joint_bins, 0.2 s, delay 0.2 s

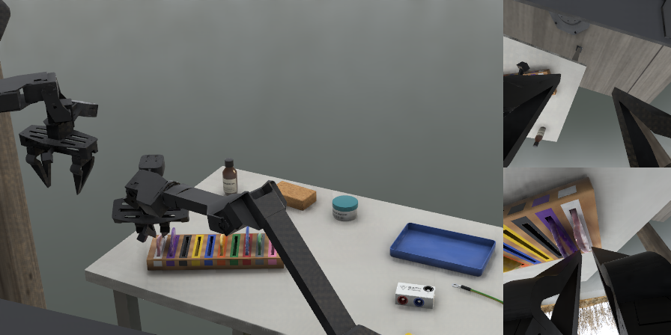R joints 65 46 54 -28 58 56, 404 67 66, 53 19 -83, -33 94 0, 14. L joints 55 0 89 -4 92 54, 275 186 223, 5 5 -100, 2 100 5, 66. Camera -889 -720 941, 82 36 -44, 38 -92 -5

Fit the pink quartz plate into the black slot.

128 128 130 127 126 129 54 128 128 128 128 128 128 255
